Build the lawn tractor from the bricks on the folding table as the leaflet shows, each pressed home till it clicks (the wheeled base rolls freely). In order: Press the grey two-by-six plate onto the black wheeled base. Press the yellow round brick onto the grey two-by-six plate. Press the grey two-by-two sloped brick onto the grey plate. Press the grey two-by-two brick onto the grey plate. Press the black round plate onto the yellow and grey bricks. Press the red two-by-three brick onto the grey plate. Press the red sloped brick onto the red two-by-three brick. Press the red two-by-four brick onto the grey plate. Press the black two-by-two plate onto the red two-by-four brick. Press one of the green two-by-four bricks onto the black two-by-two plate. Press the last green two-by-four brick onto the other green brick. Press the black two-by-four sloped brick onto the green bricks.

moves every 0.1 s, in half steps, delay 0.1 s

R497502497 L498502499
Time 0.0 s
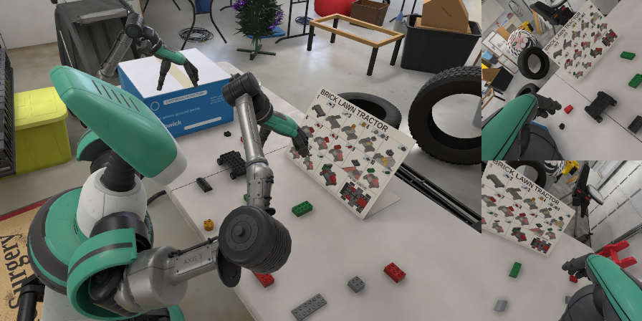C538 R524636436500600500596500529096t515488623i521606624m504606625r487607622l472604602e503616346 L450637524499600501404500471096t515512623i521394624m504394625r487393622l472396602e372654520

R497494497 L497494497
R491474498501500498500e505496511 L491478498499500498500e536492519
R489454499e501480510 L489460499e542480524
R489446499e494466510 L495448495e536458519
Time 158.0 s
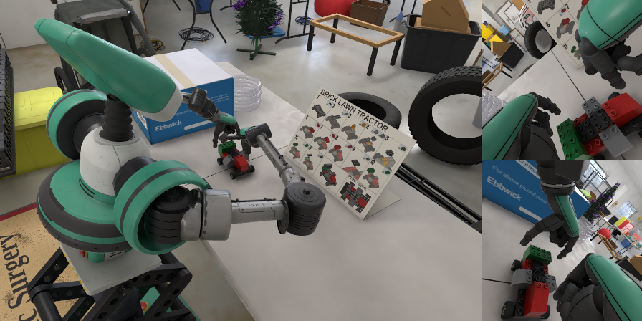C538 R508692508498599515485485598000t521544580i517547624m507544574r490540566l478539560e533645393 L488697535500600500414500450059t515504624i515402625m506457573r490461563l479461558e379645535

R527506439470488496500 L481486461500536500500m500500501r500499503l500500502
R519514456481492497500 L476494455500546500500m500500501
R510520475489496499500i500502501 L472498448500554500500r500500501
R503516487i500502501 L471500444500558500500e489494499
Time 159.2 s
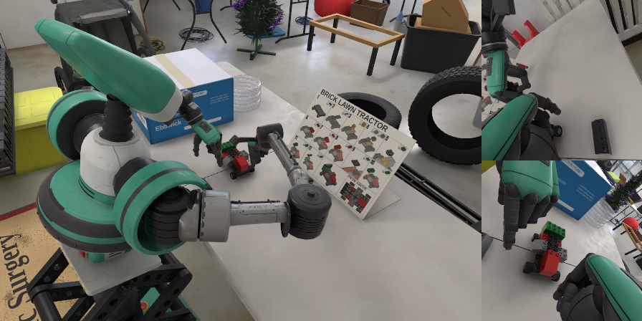C538 R513695498500600500479500598000t521544580i518548625m507544574r490540566l478539560e534643389 L471697501500600501422500563059t515504624i515402625m506457574r490460566l479461560e370644533

L483538467498548501500
L489542482500540500500
L496542491498530501500
L497538497
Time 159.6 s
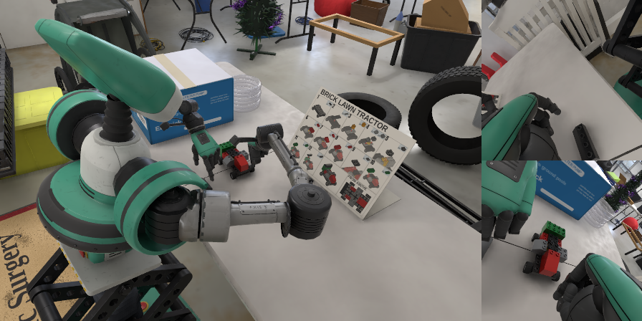C538 R513695498500600500479500598000t521544580i518548625m507544574r490540566l478539560e534643389 L469705496500600500445500583059t515504624i515402625m506457574r490460566l479461560e375647534

L498532499500504500500
L498518501
L498506499
hold
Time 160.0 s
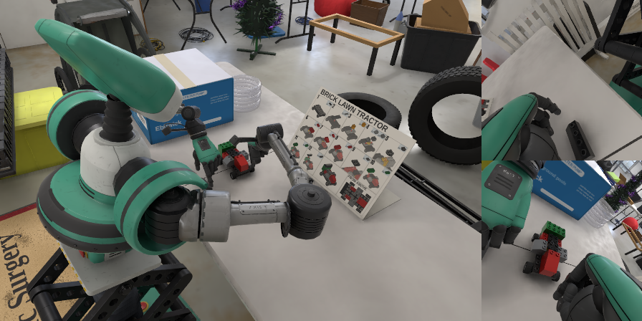C538 R513695498500600500479500598000t521544580i518548625m507544574r490540566l478539560e534643389 L469709496500600500446500584059t515504624i515402625m506457574r490460566l479461560e376648534

hold
L496510499t500496500i500503500
L494520500t500493500i500506500
L494526500
L494530500500498500500t500494500i500505500
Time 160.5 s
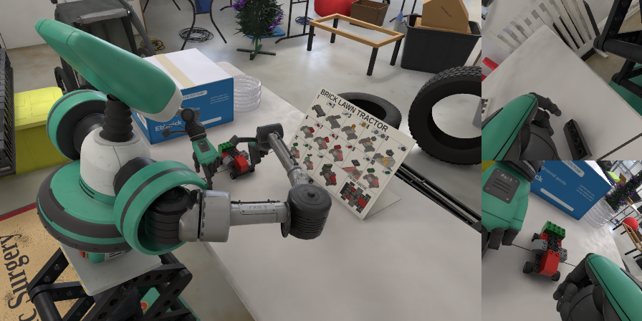C538 R513695498500600500479500598000t521544580i518548625m507544574r490540566l478539560e534643389 L469712496500600500446500584051t515498624i516408625m506457574r490460566l479461560e376649533

L496528499t500494500i500505500
L498522499t500494500i500506500
L499514496t500494500i500505500
L499508498t500495500i500505500
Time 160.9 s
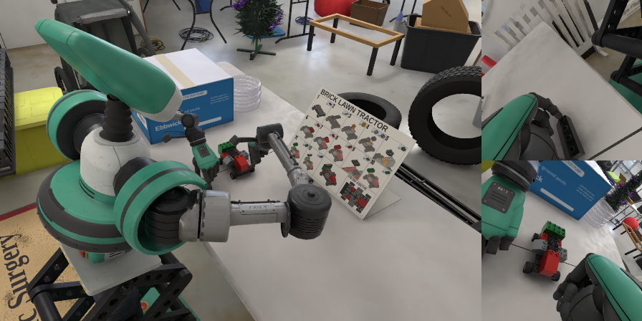C538 R513695498500600500479500598000t521544580i518548625m507544574r490540566l478539560e534643389 L468717496500600499446500584041t515492624i516414625m506457574r490460566l479461560e376651533

L498504499t500495500i500505500
Lt500497500i500504500
Lt500489500i500511500m500500498r500499498l500500498
Lt501482499i501518499m500500497r500500497l501500497
Lt501479498i501521498m500500497
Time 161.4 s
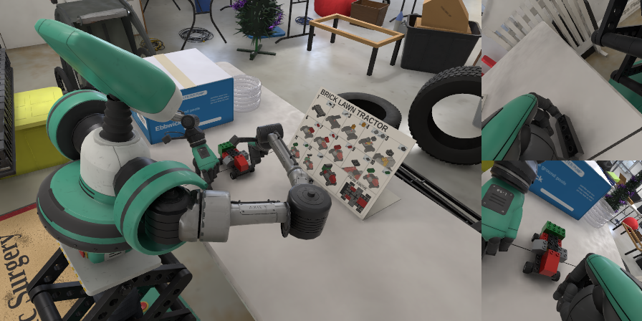C538 R513695498500600500479500598000t521544580i518548625m507544574r490540566l478539560e534643389 L468717496500600500446500584038t515490624i515416625m506456573r490460565l478461559e376651533

Lt502479497i502521497m500500497r500500497l501499497
Li502521497m500500497r500500497
Lm500500497l500500498
Lt501479497m500500497r500500497l500500498
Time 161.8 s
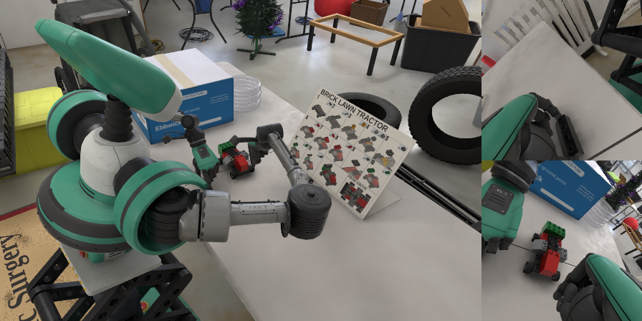C538 R513695498500600500479500598000t521544580i518548625m507544574r490540566l478539560e534643389 L468717496500600500446500584037t515489624i515416625m506456568r490460560l479460555e376651533

hold
L498500499m500500497r500499497l500499498
L498486499
L498470499502498499500m500500497r500499498l500499498
L498458499500488500500
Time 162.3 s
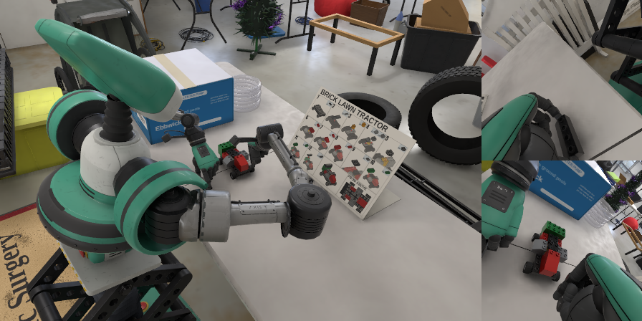C538 R513695498500600500479500598000t521544580i518548625m507544574r490540566l478539560e534643389 L468714496501600500445500584037t515489624i515416625m506456565r490459558l478459552e375650533

L498452499500476500500
L498442501500462500500m500499499r500499499l500499499
L499436504500450500500e483474498
L508442521500444500500e492472500
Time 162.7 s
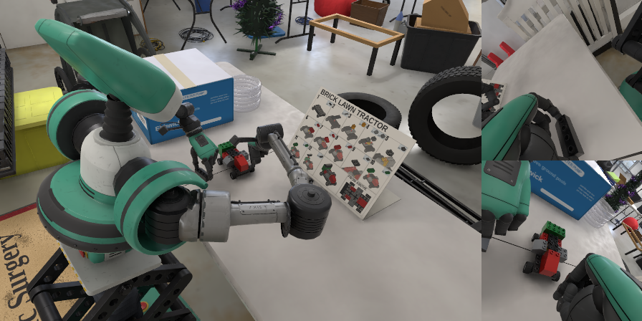C538 R513695498500600500479500598000t521544580i518548625m507544574r490540566l478539560e534643389 L469701497500600500425500566038t515489624i515416625m506456563r490458556l478458551e369644532

L519452540500442500500m500499499r499499499e502484501
L527470555498442501500
R498500501 L531482564498440501500
R493500506504502499500 L533492568500440500500
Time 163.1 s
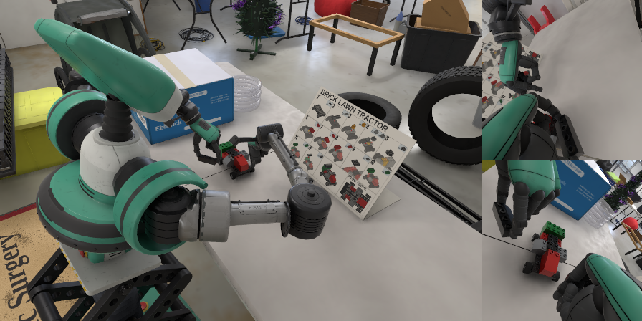C538 R513695498500600500479500598000t521544580i518548625m507544574r490540566l478539560e534643390 L474694508500600499404500527038t515489624i515417625m506455562r490457556l478458551e367641532

R488498516508504500500 L532494566502440499500
R482496527513506503500e496508524 L532496566502440499500
R477494539519508503500 L532496566500442500500
R470492551526510504500 L531498564500444500500
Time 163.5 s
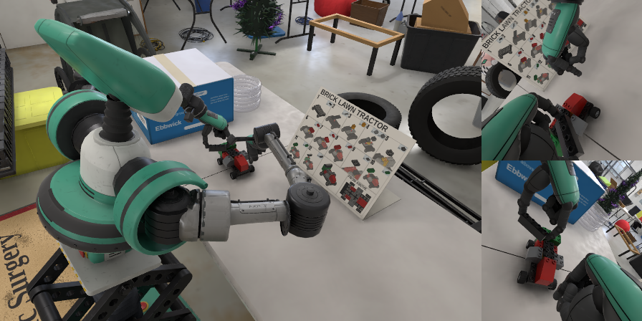C538 R510694504499600510484490598000t521544580i518548625m507544574r490540566l478539560e533644392 L482692523500600499402500483038t515489624i515417625m506455562r490457556l478458551e372642533

R465492557528510505500 L530500558502448499500e559502511
R467498554526510504500 L523506548502456501500
R471504545523508500500 L518510537502466501500
R479510530515506500500 L511520524502480499500
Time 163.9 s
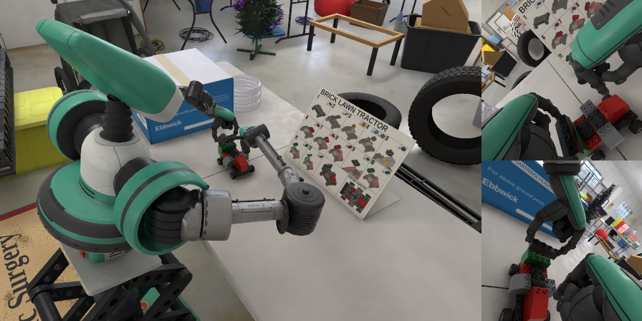C538 R504693517497596528491472596000t521544580i518548625m507544574r490540566l478539560e531650397 L488693535500600500413500451038t515489624i515417625m506455562r490457556l478458551e379642535

R488516516506502500500 L506524513
R491512504 L501518504
hold
R495502497
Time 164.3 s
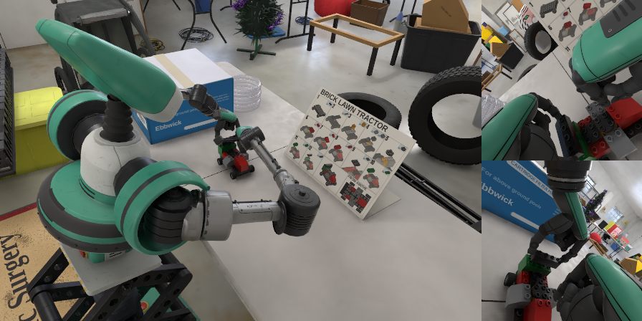C538 R502695520497595530492469595000t521544580i518548625m507544574r490540566l478539560e530652399 L489696537500600500414500449038t515489624i515417625m506455562r490457556l478458551e380644535

hold
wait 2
R497506497 L495504497500498500500
R497510497 L495508497500496500500
R497512497 L495510497
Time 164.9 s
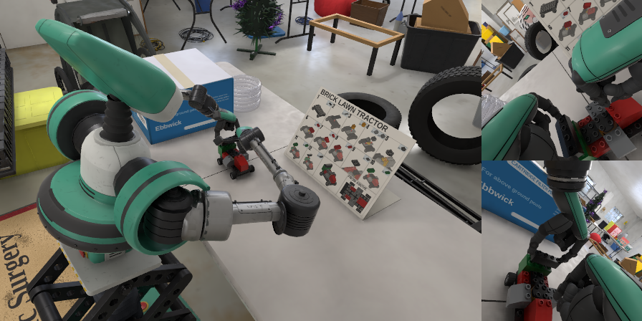C538 R502696519497595530492469595000t521544580i518548625m507544574r490540566l478539560e530653399 L488697537500600500415500448038t515489624i515417625m506455562r490457556l478458551e380644535

R495512497 L497510497
R495510495 L498508499
R495508495 L498506499
L498506499
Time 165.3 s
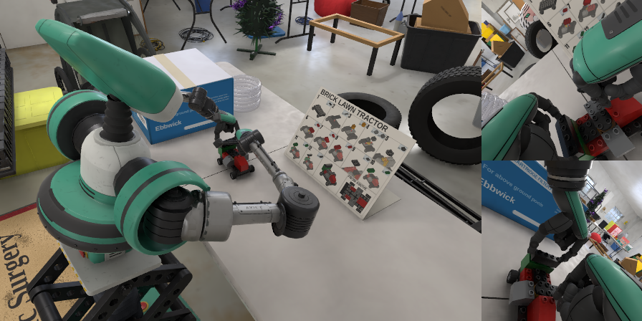C538 R502698519498595530492469595000t521544580i518548625m507544574r490540566l478539560e530654399 L488699536500600500415500447038t515489624i515417625m506455562r490457556l478458551e380644535

hold
hold
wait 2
R498506499 L498506499t502470495i502529495
R498510499 Lt502468494i503532494
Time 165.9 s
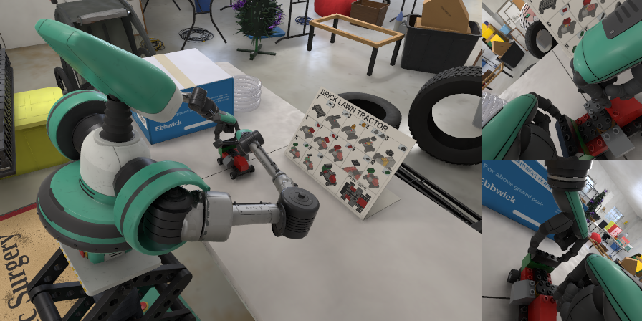C538 R502698519498595530492469595000t521544580i518548625m507544574r490540566l478539560e530654399 L488699536500600500415501447038t515489624i515417625m506455562r490457556l478458551e380645535

R496512499500502500500e495500512 L498508499t502467494
R496512499 L498510499
R498514499500500500500 L496514499
R497516497i499501500 L496520499
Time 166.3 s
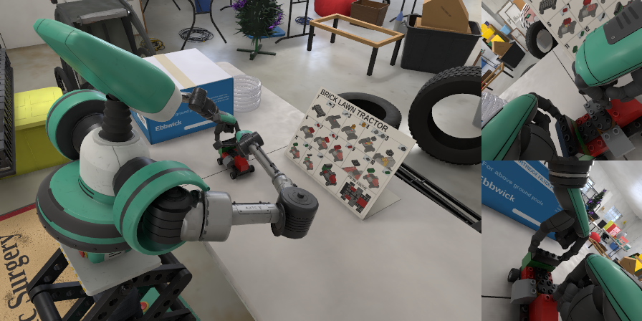C538 R502699519498595531492469595000t521544580i518547624m507544574r490540566l478539560e530654399 L488699536501600501415501447038t515489624i516417625m506455562r490457556l478458551e380644535

R497516497 L498524499
L498530499
Ri500499500 L496534501
L496534501
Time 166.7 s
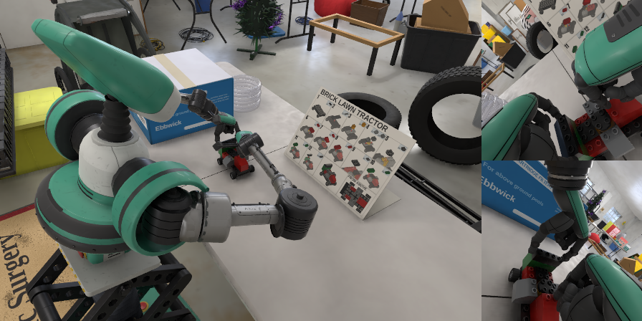C538 R502699519498595532492468595000t521544580i517548625m507544574r490540566l478539560e530655399 L488700536501600501415502447038t515489624i516417625m506455562r490457556l478458551e380645535

L496532499
R498516501
hold
hold
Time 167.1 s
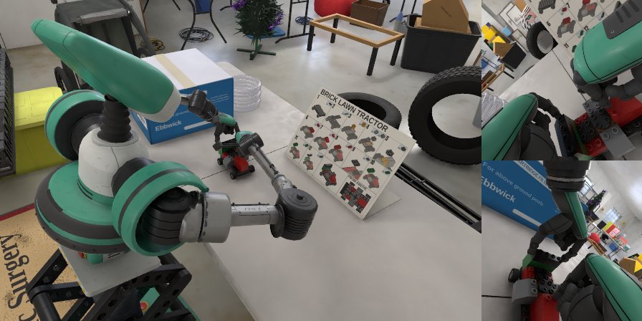C538 R502699519498595532492468595000t521544580i517548624m507544574r490540566l478539560e529655399 L488700536502600501415502447038t515489624i516417625m506455562r490457556l478458551e380645535

R498514501 L496522501t501483498i501516498
R498510501 L496514501t501500500i500501500
R498504499 L496506501t500501500i500499500
R498498499i500501500 L496498499t500502500i500499500
